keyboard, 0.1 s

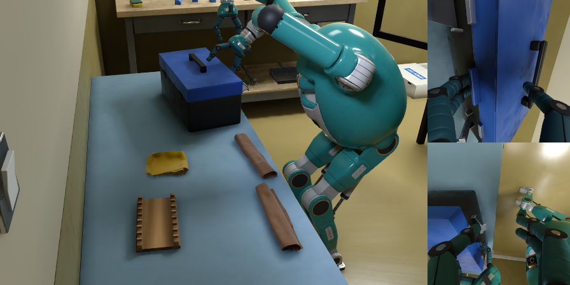R 62 587 1888, 4 94 -35, 93 9 36, 60, tips 0 -40 146, 12 38 147, -12 37 147. L 16 626 1651, -71 67 -24, -63 -75 -21, 86, tips 0 51 146, 12 -52 147, -12 -52 147. Base. Camera 788, 0 51 86, 100 0 0

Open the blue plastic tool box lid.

L> r3 x3 middle 0 1 -1
